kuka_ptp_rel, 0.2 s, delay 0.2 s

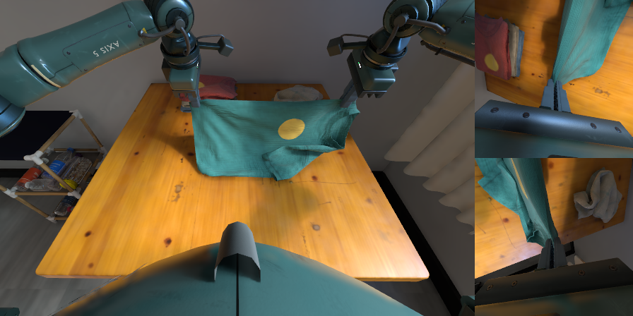R joints 99 52 -88 95 -96 85 -46, 544 -270 935, 31 0 -95, 95 -1 31, 4. L joints 90 28 -76 91 -105 95 -30, 547 105 934, 30 0 -95, -95 0 -30, 4. Torso joints 279. Base. Head 0 48. Camera 108 0 1205, 67 0 -74, 0 -100 0

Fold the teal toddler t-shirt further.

R: PTP_REL {A1 2.28, A2 -1.98, A3 0.56, A4 -1.90, A5 -1.04, A6 -0.30, A7 0.32}
L: PTP_REL {A1 2.24, A2 0.42, A3 0.79, A4 -1.16, A5 -1.19, A6 -0.48, A7 -1.87}
L: GRIP(3.7)
